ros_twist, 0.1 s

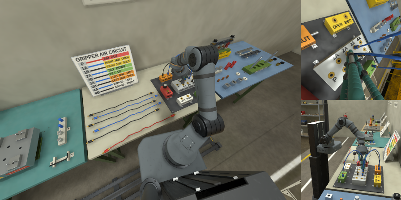R 600 -296 99, 30 -57 -77, 36 -68 64, 11. Base. Head -13 55. Camera 10 153 710, 56 -13 -82, -22 -98 0

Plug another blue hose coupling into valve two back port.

twist: {linear: {x: 0.005, y: -0.003, z: -0.038}, angular: {x: 0.11, y: -0.07, z: 0.00}}
gripper: {position: 0.000}
cmd_vel: {linear: {x: 0.000, y: 0.000}, angular: {z: 0.00}}
head: {pan: 0.00, tilt: 0.00}
